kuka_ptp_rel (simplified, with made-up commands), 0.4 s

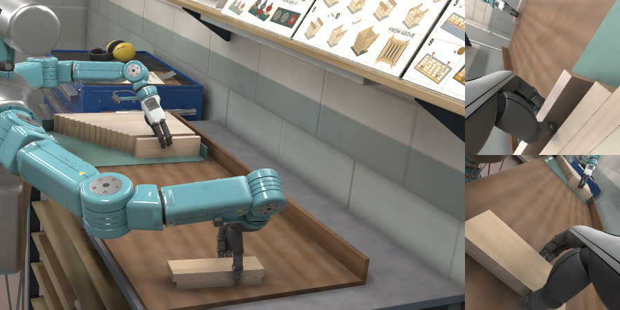R joints 77 71 -51 64 114 -99 -88, 477 -496 47, 0 0 -100, 13 99 0, 69, tips 15 5 124, 21 88 126, 4 88 125. L joints 96 57 -79 89 109 -60 -71, 598 253 62, 38 1 -92, -1 100 1, 12, tips 16 -31 124, 21 -57 125, 4 -58 125. Torso joints 203. Base. Camera -123 -1660 696, 43 85 -31, 90 -42 10

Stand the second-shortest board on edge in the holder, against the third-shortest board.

R: PTP_REL {A1 -0.13, A2 0.07, A3 0.02, A4 -0.01, A5 0.05, A6 0.08, A7 -0.14}
R: GRIP(58.7)
R: SET_thumb({thumb_x 0.2, thumb_y 5.8, thumb_z 0.0})
R: SET_index({index_x 0.0, index_y -3.8, index_z 0.0})
R: SET_middle({middle_x -0.2, middle_y -6.0, middle_z 0.0})
L: PTP_REL {A1 1.06, A2 0.20, A3 -0.52, A4 1.24, A5 -2.10, A6 -0.21, A7 2.41}
L: GRIP(0.1)
L: SET_thumb({thumb_x -0.5, thumb_y 14.7, thumb_z 4.5})
L: SET_index({index_x 0.7, index_y -9.6, index_z 3.4})
L: SET_middle({middle_x -0.2, middle_y -4.8, middle_z 1.7})
